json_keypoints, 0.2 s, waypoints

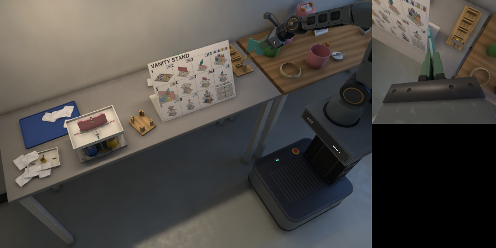R 251 -402 312, 37 -52 -77, -81 -59 0, 4. Base. Camera 1070 435 1219, -27 -52 -81, -90 44 1
{"arm": {"points": [206.4, -340.5, 404.6, 260.9, -395.1, 311.9, 241.2, -409.5, 312.0]}, "base": [0.0, 0.0, 0.000]}

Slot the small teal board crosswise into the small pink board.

{"arm": {"points": [206.9, -340.4, 404.5, 259.8, -396.3, 311.9, 243.5, -408.2, 312.0]}, "base": [162.7, -0.3, -0.003]}
